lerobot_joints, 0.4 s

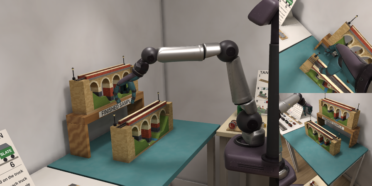R joints -25 17 7 72 -16 54 26, 564 277 284, 3 4 -100, 98 20 4, 51, tips 15 14 124, 24 80 125, 6 80 125, -10 40 66, -21 39 59. Torso joints 531. Camera -161 1477 643, 46 -86 -23, -88 -46 -6
{"j1.pos": -25.1, "j2.pos": 16.9, "j3.pos": 7.3, "j4.pos": 72.3, "j5.pos": -16.1, "j6.pos": 53.8, "j7.pos": 25.7, "grip.pos": 53, "thumb_x.pos": 14.7, "thumb_y.pos": 14.1, "thumb_z.pos": 124.4, "index_x.pos": 24.0, "index_y.pos": 79.6, "index_z.pos": 125.4, "middle_x.pos": 6.1, "middle_y.pos": 79.6, "middle_z.pos": 125.0, "ring_x.pos": -9.9, "ring_y.pos": 40.0, "ring_z.pos": 66.0, "little_x.pos": -21.1, "little_y.pos": 39.2, "little_z.pos": 59.5, "t1.pos": 531.0}

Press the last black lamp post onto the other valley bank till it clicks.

{"j1.pos": -24.8, "j2.pos": 14.6, "j3.pos": 7.5, "j4.pos": 73.4, "j5.pos": -15.4, "j6.pos": 55.1, "j7.pos": 25.1, "grip.pos": 53, "thumb_x.pos": 14.8, "thumb_y.pos": 14.0, "thumb_z.pos": 124.4, "index_x.pos": 23.9, "index_y.pos": 79.7, "index_z.pos": 125.4, "middle_x.pos": 6.0, "middle_y.pos": 79.7, "middle_z.pos": 125.0, "ring_x.pos": -9.9, "ring_y.pos": 40.0, "ring_z.pos": 65.9, "little_x.pos": -21.4, "little_y.pos": 38.7, "little_z.pos": 59.0, "t1.pos": 531.0}
